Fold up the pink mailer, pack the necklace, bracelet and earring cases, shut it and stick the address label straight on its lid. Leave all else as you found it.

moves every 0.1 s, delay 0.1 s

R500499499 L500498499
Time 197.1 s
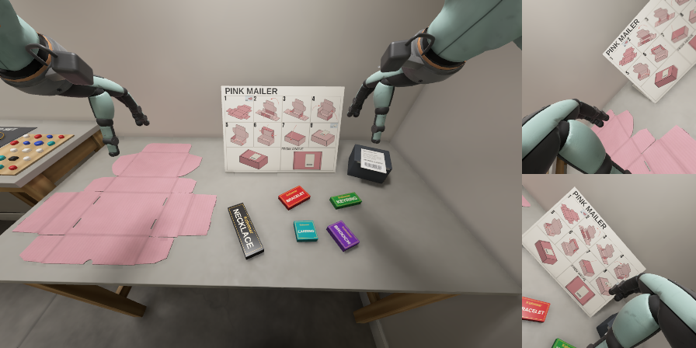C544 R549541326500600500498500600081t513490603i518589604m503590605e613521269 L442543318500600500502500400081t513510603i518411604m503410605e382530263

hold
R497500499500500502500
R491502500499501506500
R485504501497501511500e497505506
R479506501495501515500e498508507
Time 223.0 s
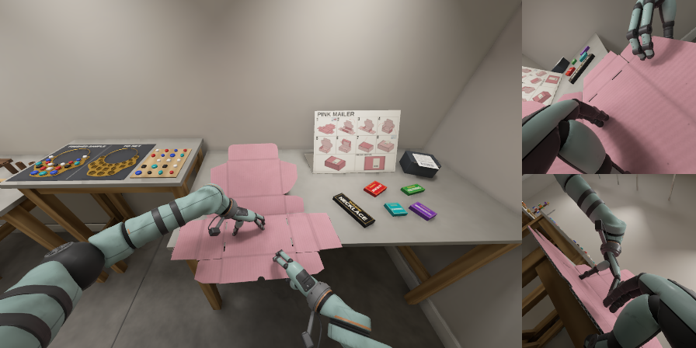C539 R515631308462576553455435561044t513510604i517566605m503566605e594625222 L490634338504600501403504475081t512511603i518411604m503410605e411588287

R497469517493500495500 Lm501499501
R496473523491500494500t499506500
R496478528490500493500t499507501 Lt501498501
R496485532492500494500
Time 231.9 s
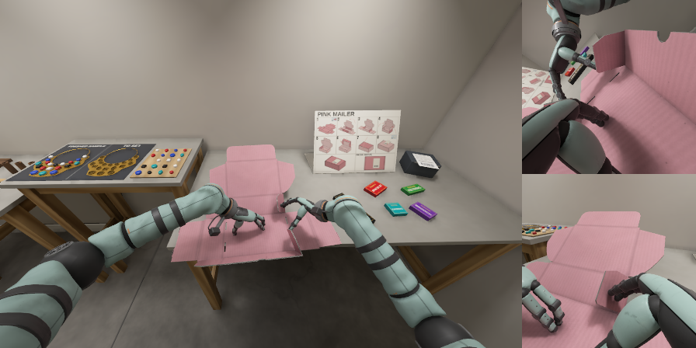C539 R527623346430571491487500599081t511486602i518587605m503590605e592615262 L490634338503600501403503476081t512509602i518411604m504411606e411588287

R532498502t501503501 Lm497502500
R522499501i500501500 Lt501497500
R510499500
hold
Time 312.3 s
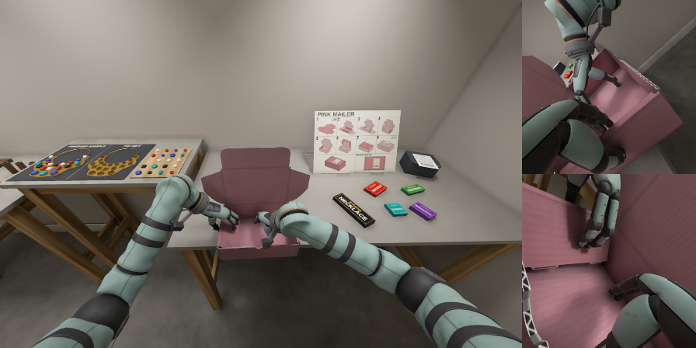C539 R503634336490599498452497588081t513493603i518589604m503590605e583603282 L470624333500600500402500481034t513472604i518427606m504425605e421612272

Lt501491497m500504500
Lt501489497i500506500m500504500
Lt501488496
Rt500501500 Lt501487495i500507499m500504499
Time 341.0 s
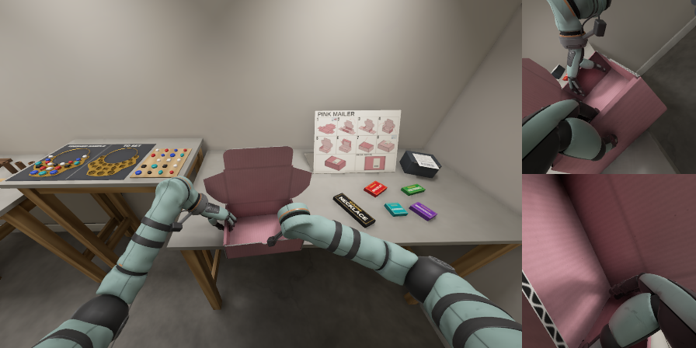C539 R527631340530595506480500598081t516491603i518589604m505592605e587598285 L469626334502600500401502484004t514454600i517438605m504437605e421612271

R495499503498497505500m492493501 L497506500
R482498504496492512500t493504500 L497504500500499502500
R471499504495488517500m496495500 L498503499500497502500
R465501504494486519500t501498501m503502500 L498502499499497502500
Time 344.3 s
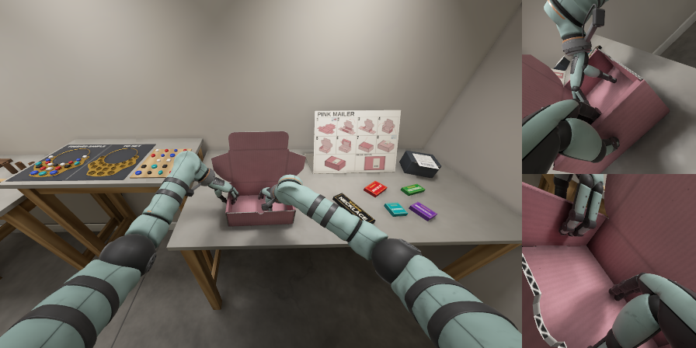C539 R505634366489599500461496592081t513489603i518589604m503591605e572593292 L468626364501600500401501488009t514458601i518437605m504435605e434590292

Rm500496502 Lt499518502i500492500m500492500
Lt500529503i500487500m500487500
Rm500495502 Lt499533503i500484500m499484500
Rt500503501 Lt500529501i500483499m499483499
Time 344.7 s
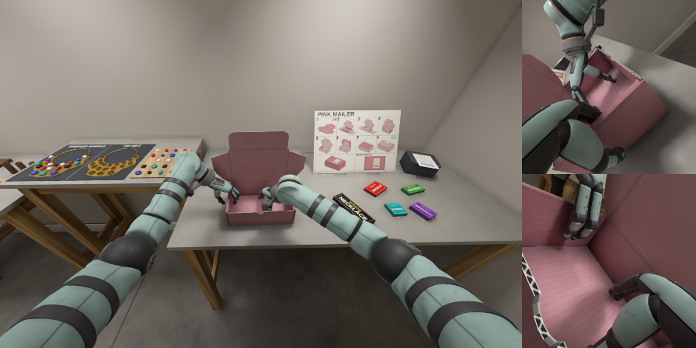C539 R505634366489599500461496592081t513489603i518589604m504590605e572593292 L468626364501600500401501488038t513477604i518427606m504426606e434590292

Lt500524500i500487499m499487500
Lt500518499
Lt500513498m500497500
hold
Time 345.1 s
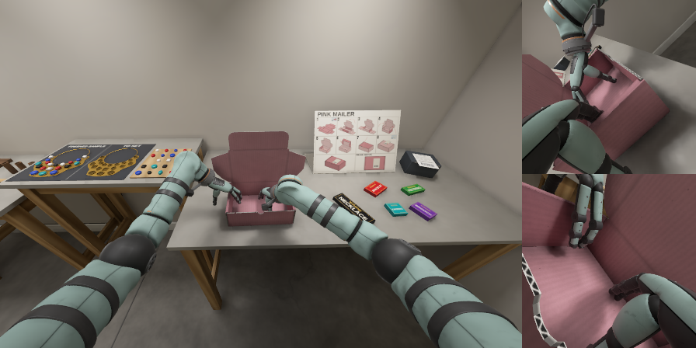C539 R505634366489599500461496592081t513489603i518589604m504590605e572593292 L468626364501600500401501488081t513506605i518411604m503410606e434590292

Lt500503499
hold
Rm500494501
hold
L501498499
L502497499
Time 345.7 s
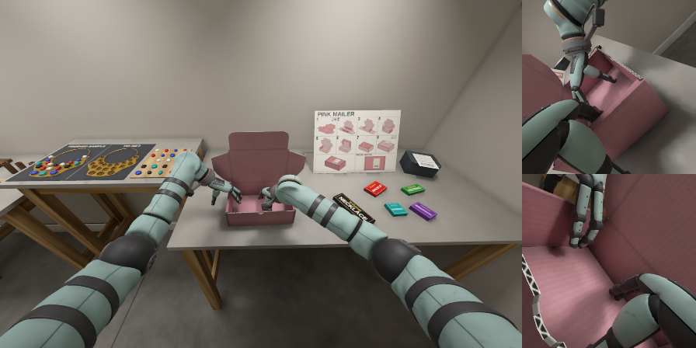C539 R505634366489599500461496592081t513489603i518589604m504590605e572593292 L468626364501600500401501488081t513510603i518411604m503410605e434590292

L502488499
L501471499500500501500
L499460499499497500500
Rm500494502 L497457499498493498500
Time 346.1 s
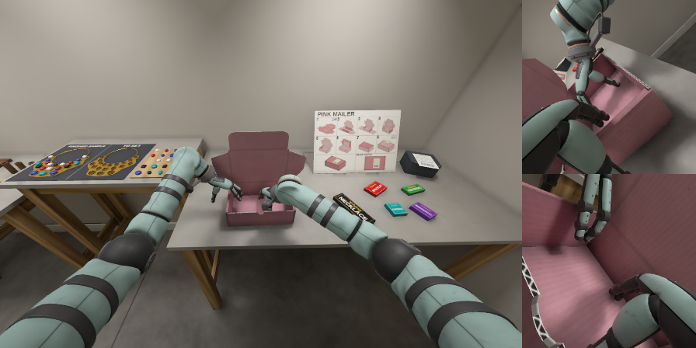C539 R505634365489599500461496592081t513489603i518589604m504590605e572593292 L468620363500600500401500487081t513511603i518411604m503410605e433588293

L494465498496487496500
Rt500504501 L490480497494480494500
Rm499493502 L488491498494476492500
L489495500494475492500
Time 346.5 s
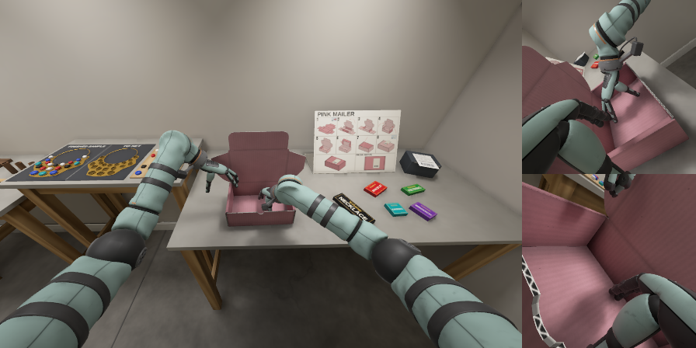C539 R505634365489599500461496592081t513489603i518589604m504591605e572593292 L465605362508600495407505463081t513511603i518411604m503410605e426589291

Rm500493503 L491496500493475493500
L490496501493475493500
Rt501504501m500492502 L489496501494475492500
L487496502494475492500e494512490
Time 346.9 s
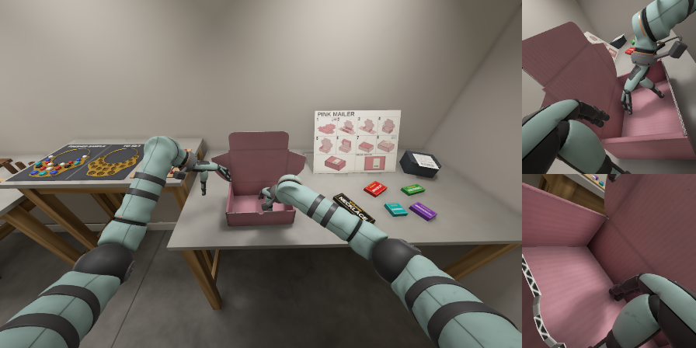C539 R505634366489599500461496592081t512489603i518589604m503590605e572593292 L462603362520598491426509434081t513511603i518411604m503410605e422593288

Rm500492502 L486496503493475493500
L485495503493475493500
L484495502494475493500
Rt501505501 L484495503494475493500
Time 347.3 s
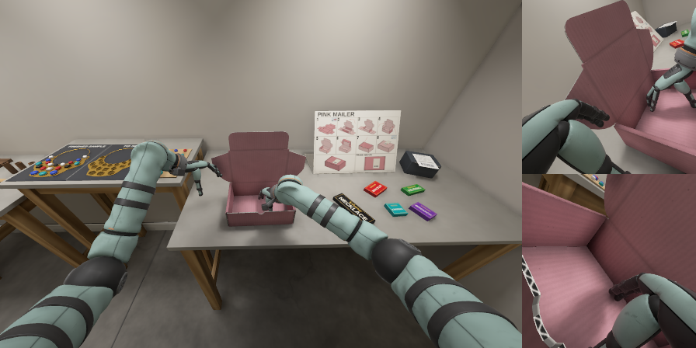C539 R505634366489599500461496592081t513489603i518589604m503590605e572593292 L456602363535594492457508410081t513511603i518411604m503410605e418598284

L484495506494476493500
Rt501505501 L486494508494476493500
Rt501505501 L493497514494479494500
Rm500492501 L505502523496486496500
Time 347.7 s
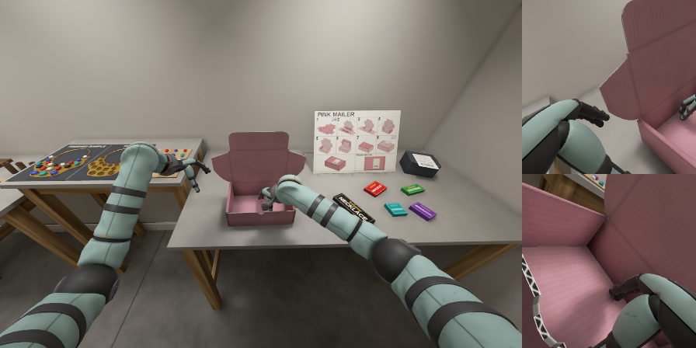C539 R505634366489599500461496592081t513491603i518589604m503590606e572593293 L449599366547588499495502400081t513511603i518411604m503410605e416599281

Rt501505501 L517505521499493498500e521494512
Rt501504500m500491501 L526506510500497500500e520501507
Rt500503500 L525504494
L515502478
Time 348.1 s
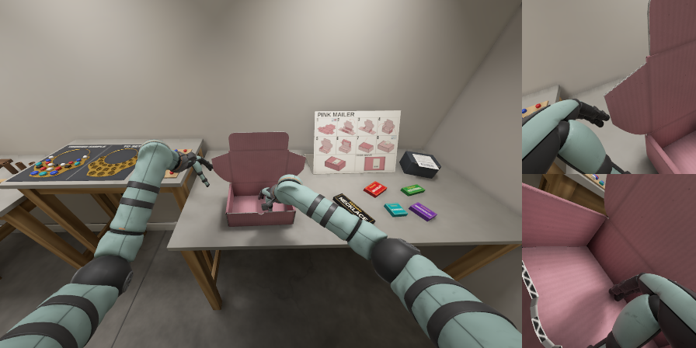C539 R505634366490599499461496592081t513492603i518589604m503590605e572593292 L455601374550587502509498400081t513511603i518411604m503410605e422598285

L512499469
Rt500503500 L518498468
L527497473
Rm501492502 L534496483
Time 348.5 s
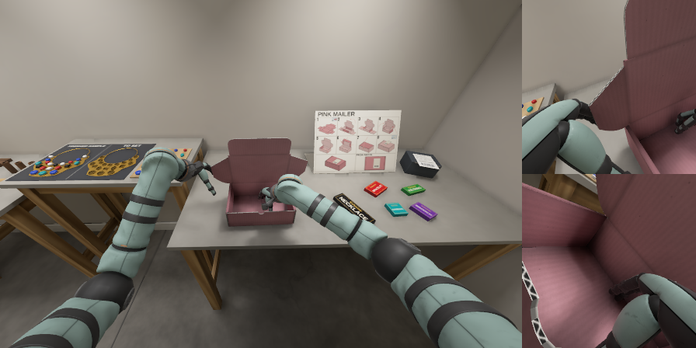C539 R505634366490599499461496592081t513491603i518589604m503590605e572593292 L464601361550587503510498400081t513511603i517409604m503410605e424606278

L538496495
L539496506i502503501
L534497516
L526499524i503503501
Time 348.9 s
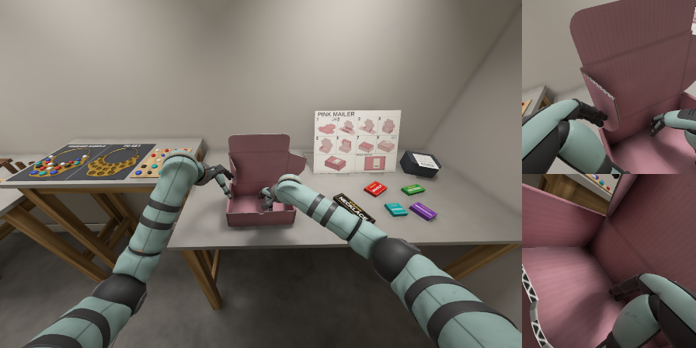C539 R505634366490599499461496592081t513492603i518589604m503590605e572593293 L479600360550587503510498400081t513511603i516411604m503410605e432604283

Rm501492502 L516499522
L507499511i502499500
L497499496
L487499482i501498499
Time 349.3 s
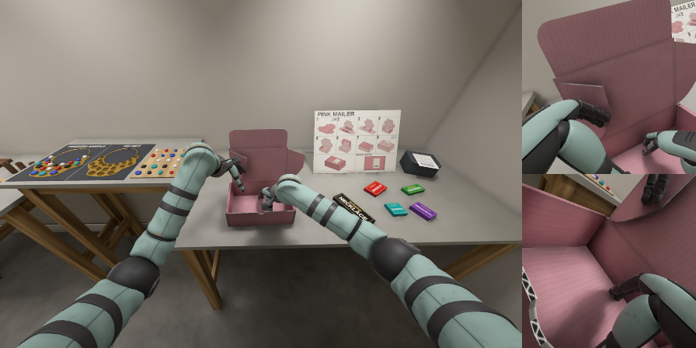C539 R505634366489599499461496592081t513492603i518589604m504590605e572593292 L484600367550587502509498400081t513511603i518413605m503411605e435600286

L477499476i500497499
Rm500492502 L468499477
L464499483i500497499e480510486
L465499492i499499500e483505490
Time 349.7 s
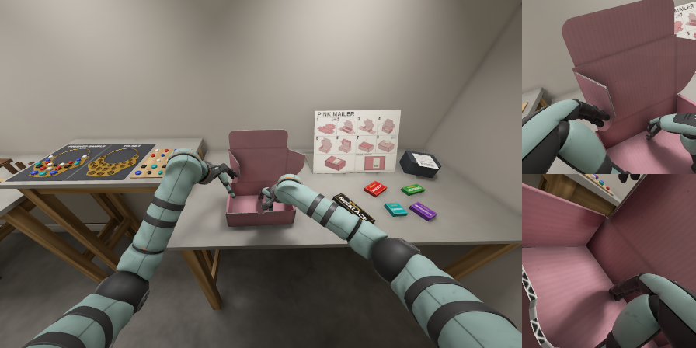C539 R505634366489599499461496592081t514492603i518589604m504590605e572593293 L475600358550587503509499400081t513511603i519411604m503410605e428606280

L475500498i499500500
L489500500
L498499500
L500499500
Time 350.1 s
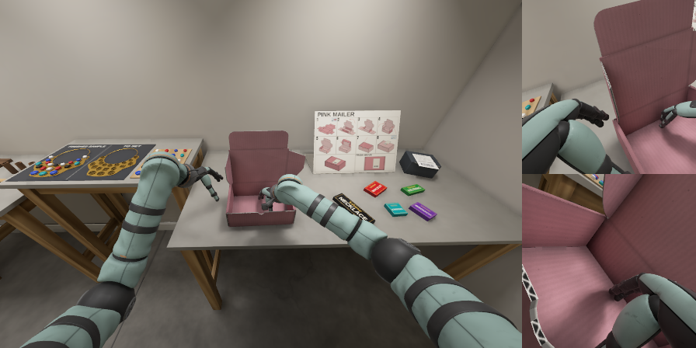C539 R505634366490599500461496592081t513492603i518589604m504590605e572593293 L465600356550587503509498400081t513511603i518411604m503410605e423607277

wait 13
Rm500493502
hold
Rt499502501
hold
hold
hold
hold
Rt500502500
hold
hold
L500499500
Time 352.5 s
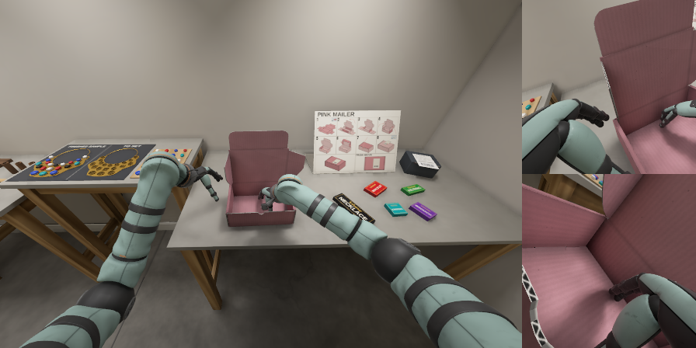C539 R505634366489599500461496592081t513492603i518589604m503589605e572593293 L465600356550587503509498400081t513511603i518411604m503410605e423607277

Rm500493501
hold
hold
Rm500494501
hold
hold
hold
hold
hold
hold
hold
Rm501494502
hold
hold
hold
hold
hold
hold
hold
hold
hold
hold
hold
Rm500494502
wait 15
Rm501495501
hold
hold
R501505498 L501499497
R501490497 L503496485
